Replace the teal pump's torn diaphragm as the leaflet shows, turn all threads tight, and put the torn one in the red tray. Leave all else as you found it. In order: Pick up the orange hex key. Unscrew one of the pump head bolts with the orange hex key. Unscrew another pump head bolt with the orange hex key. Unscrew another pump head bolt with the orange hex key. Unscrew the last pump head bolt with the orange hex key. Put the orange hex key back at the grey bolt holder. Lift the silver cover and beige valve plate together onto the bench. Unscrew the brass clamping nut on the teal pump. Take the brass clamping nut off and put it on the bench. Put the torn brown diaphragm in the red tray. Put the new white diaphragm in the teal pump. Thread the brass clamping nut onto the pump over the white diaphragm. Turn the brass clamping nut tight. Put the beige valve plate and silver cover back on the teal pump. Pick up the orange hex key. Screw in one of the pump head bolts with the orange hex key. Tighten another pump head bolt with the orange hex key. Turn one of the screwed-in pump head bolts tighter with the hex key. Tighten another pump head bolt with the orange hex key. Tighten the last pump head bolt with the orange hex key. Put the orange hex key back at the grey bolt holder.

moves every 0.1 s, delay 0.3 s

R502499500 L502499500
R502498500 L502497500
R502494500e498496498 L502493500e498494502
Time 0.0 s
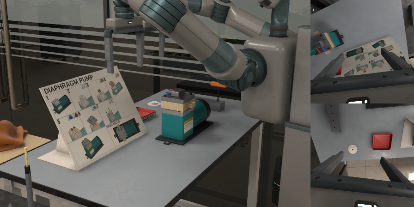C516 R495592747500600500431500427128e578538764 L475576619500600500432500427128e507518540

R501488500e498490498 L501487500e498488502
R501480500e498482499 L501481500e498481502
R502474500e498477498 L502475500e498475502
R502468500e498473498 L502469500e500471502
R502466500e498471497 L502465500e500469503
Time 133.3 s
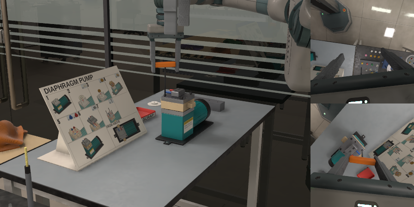C516 R510585653500600500407500464079e566517716 L513523477500600500476500403128e580466426

R502500501500426500500e499501499
R502500501500426500500
R502500500500425500500
R501500500500425500500
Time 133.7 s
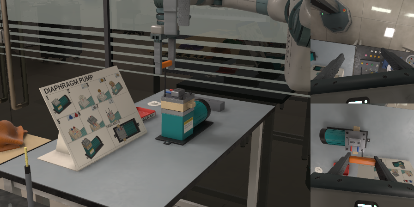C516 R510585653500600500463500407079e566517716 L513523477500600500476500403128e580466426

R501499500500429500500
R501497501500448500500e499499499
R502494501500474501500
R502493500500511501500
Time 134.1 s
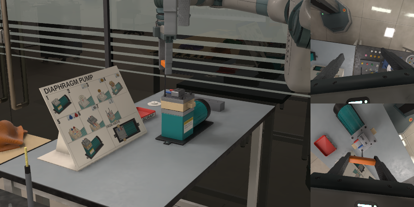C516 R510585653500600500542500409079e566519716 L513523477500600500476500403128e580466426

R502494500500542500500
R501497500500562500500
R501499500500571500500e499496499
R501499500500573500500
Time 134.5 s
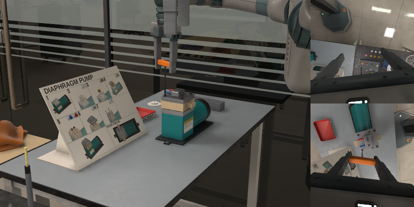C516 R510584653500600500548500412079e566517716 L513523477500600500476500403128e580466426

R501499500500574500500
R501499500499574500500
R501499501499574500500e499497499
R501499501499574500500
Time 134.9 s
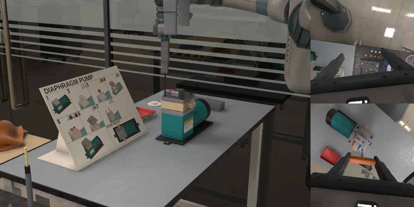C516 R510584653500600500472500404079e566516716 L513523477500600500476500403128e580466426

R501499501500575500500
R502500500500575500500e499496499
R501499500500575500500
R501499500500574500500
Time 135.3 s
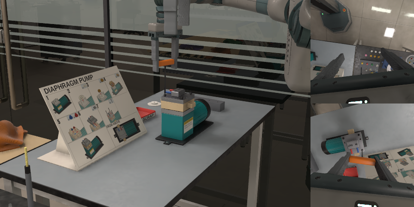C516 R510584653500600500411500455079e566515716 L513523477500600500476500403128e580466426

R501499500500574500500e500494499
R502499501500575500500
R502499501500575501500
R501498501500575501500
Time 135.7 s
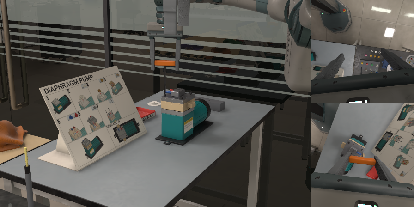C516 R510584653500600500406500535079e566514716 L513523477500600500476500403128e580466426

R501499501500574501500e500494499
R501499500500574500500
R501499500500575500500
R501499500500575500500
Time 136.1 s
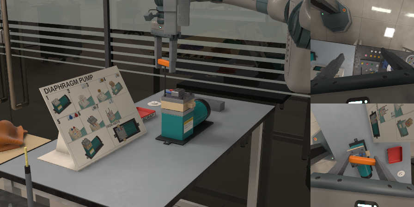C516 R510584653500600500462500592079e567512716 L513523477500600500476500403128e580466426

R502499501500575500500
R502499501500575500500e499496499
R502499501500575500500
R501499500500574500500e499492498
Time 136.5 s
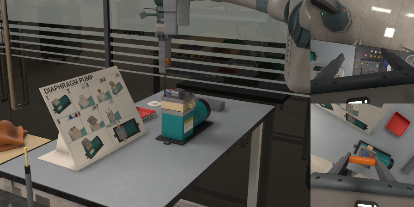C516 R509584653500600500542500591079e566511716 L513523477500600500476500403128e580466426

R501500500500570500500
R501501500500552500500
R502503500
R502504501
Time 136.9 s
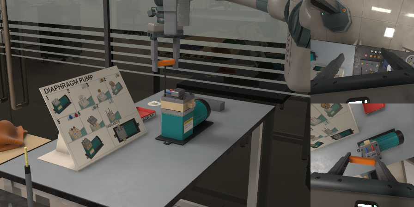C516 R510584653500600500595500532079e567509715 L513523477500600500476500403128e580466426

R501504501
hold
R501501501500501500500
hold
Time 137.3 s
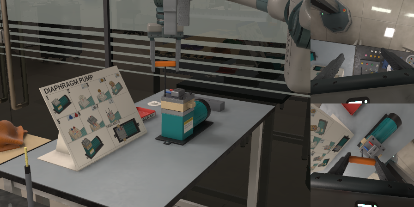C516 R510585653500600500600500507079e566509715 L513523477500600500476500403128e580466426

hold
hold
R502500500500477500500
R502500500500454501500e499504500
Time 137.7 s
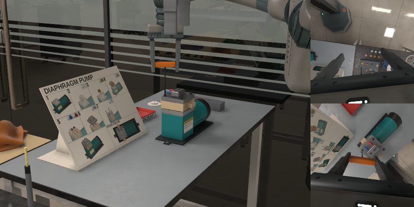C516 R510585653500600500600500506079e566509715 L513523477500600500476500403128e580466426

R501500500500435501500
R501500501500428500500
R501500501500426500500e499504500
R501500501500426500500
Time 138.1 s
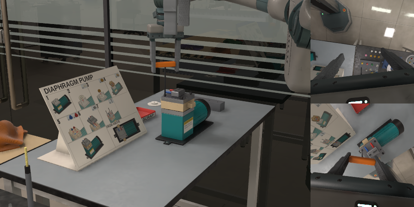C516 R510585653500600500591500542079e566510715 L513523477500600500476500403128e580466426

R501500501500426500500
R501500500500425500500
R501500500500425500500e499504500
R501500500500425500500
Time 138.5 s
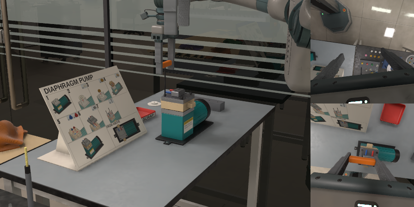C516 R510585653500600500532500595079e566512716 L513523477500600500476500403128e580466426

R501500501500425500500
R501500501500425500500
R501500501500426500500e499505500
R501500501500426500500
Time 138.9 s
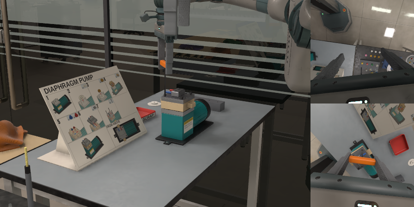C516 R510585653500600501452500588079e566513716 L513523477500600500476500403128e580466426

R501500500500426500500
R501500500500425500500e499503500
R501500500500425500500
R502500500500425500500
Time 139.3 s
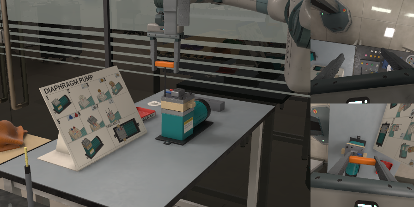C516 R510585653500600500403500525079e566515716 L513523477500600500476500403128e580466426

R502500500500425500500
R502500501500425500500e500502500
R501500501500426500500
R501500501500426500500
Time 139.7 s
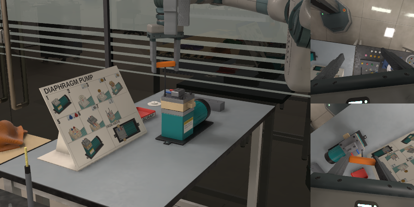C516 R510585653500600500416500446079e566516716 L513523477500600500476500403128e580466426

R501500500500426500500
R501500500500425500500e499503500
R501500500500425500500
R502499501500429500500
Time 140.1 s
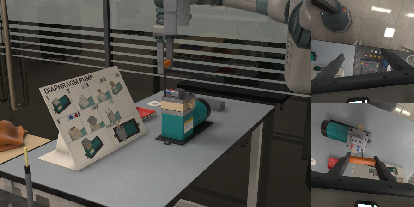C516 R510585653500600500482500402079e566517716 L513523477500600500476500403128e580467426

R502497501500448500500
R502494501500474500500
R501493500500511500500
R502494500500541500500e499495499
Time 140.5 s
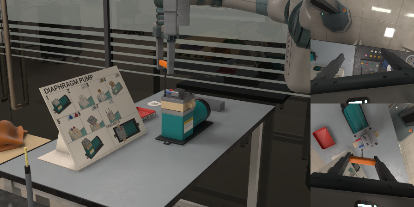C516 R510585653500600500556500417079e566518716 L513523477500600500476500403128e580466426

R501497500500562500500e499495499
R501499500500571500500
R501499500500574500500
R501499500500574500500e499496499
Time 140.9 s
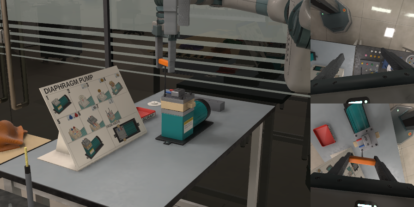C516 R510584653500600500532500405079e566516716 L513523477500600500476500403128e580466426

R501499500500574500500
R501499500500574500500
R501499500500574500500e499496499
R501499501500575500500
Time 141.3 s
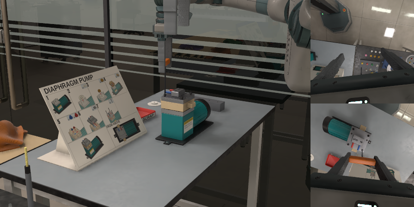C516 R510584653500600500453500412079e566515716 L513523477500600500476500403128e580466426

R501499501500575501500e500494499
R501499501500575501500
R502499500500574501500
R502499500499574500500e500495499
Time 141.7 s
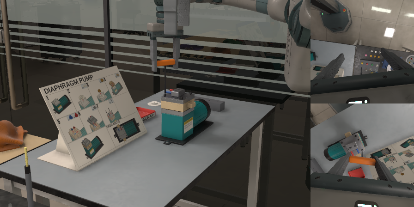C516 R509584653500600500403500475079e566514716 L513523477500600500476500403128e580466426

R502499500499574500500
R501499501499575500500
R501499501500575500500
R501499501500575500500e499494498
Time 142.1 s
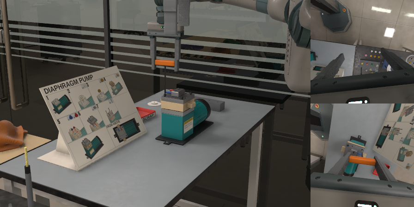C516 R510584653500600500415500553079e566512716 L513523477500600500476500403128e580466426

R501499501500575500500
R501499500500575500500
R502499500500574500500
R502499500500574500500e499494498
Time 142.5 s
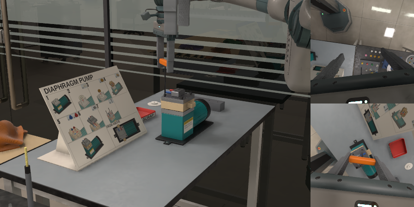C516 R509584653500600500482500598079e567511716 L513523477500600500476500403128e580466426

R502499500500574500500
R501499501500575500500
R502499501500575500500e499493498
R501500501500571500500
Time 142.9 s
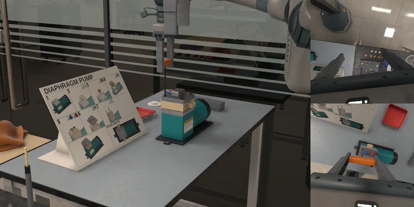C516 R510584653500600500559500580079e567509716 L513523477500600500476500403128e580466426

R501501500500552500500
R501503500
R501504500500512500500
R501504501
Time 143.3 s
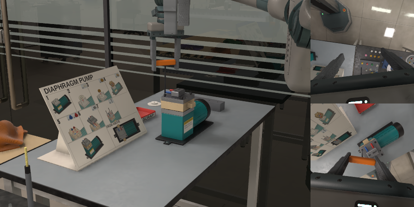C516 R510584653500600500599500516079e567507715 L513523477500600500476500403128e580466426

hold
hold
hold
R501500500500477500500
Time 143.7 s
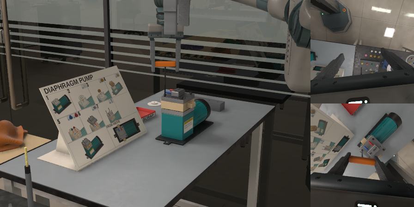C516 R510585653500600500600500506079e567508715 L513523477500600500476500403128e580466426

R501500500500454500500
R501500500500435500500e499504500
R501500501500428501500
R501500501500426501500
R501500501500425501500
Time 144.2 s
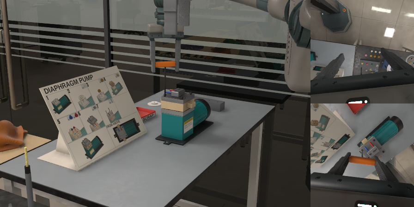C516 R510585653500600500594500533079e566509715 L513523477500600500476500403128e580466426

R501500501500425500500e499504500
R501500500500425500500
R501500500500425500500
R501500500500425500500
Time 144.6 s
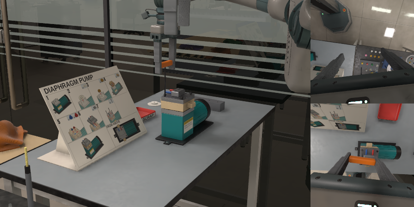C516 R510585653500600500541500591079e566511716 L513523477500600500476500403128e580466426

R501500500500425500500e498506500
R501500501500425500500
R502500501500425500500
R502500501500425500500e500505501
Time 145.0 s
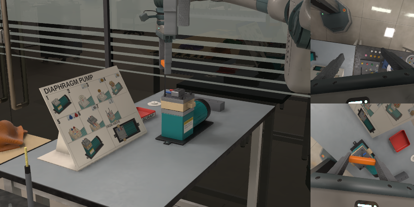C516 R510585653500600501461500592079e566512716 L513523477500600500476500403128e580466426

R501500501500425500500
R501500500500425500500
R501500500500425500500e498504499
R501500500500425500500
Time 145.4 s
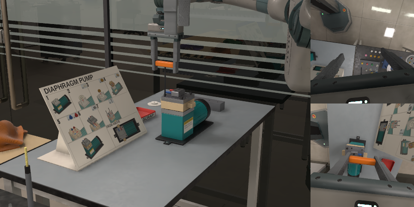C516 R510585653500600500406500533079e566513716 L513523477500600500476500403128e580466426

R501500500500425500500
R502500500500425500500e499504500
R502500501500425500500
R502500501500425500500
